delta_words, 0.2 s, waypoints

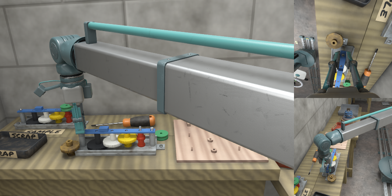R -213 315 635, 0 100 0, -13 0 99, 18. Base. Camera 381, -2 35 94, 100 5 0

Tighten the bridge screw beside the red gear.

R down 1 away 1 tipaway 0 open 5 B500500500
